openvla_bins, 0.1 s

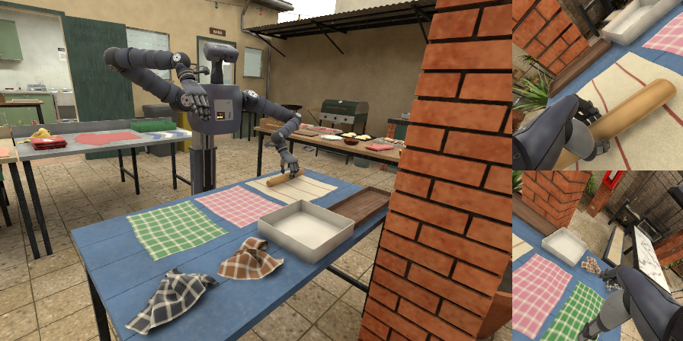R -220 -213 1004, -5 95 32, 67 27 -70, 96, tips 15 -12 123, 21 106 124, 4 106 125, -13 107 122, -28 104 102. L 175 26 1441, -2 95 30, -69 -23 69, 38, tips 15 -19 124, 21 -72 126, 4 -72 126, -12 -71 122, -28 -67 110. Base. Camera 529, 4 -95 -32

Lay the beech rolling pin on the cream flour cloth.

128 128 128 128 128 128 255 128 128 128 128 128 128 128 128 128 128 128 128 128 128 128 128 130 128 128 128 128 61 128 128 128 128 128 128 128 128 128 128 128 128 128 128 128 128 128 128
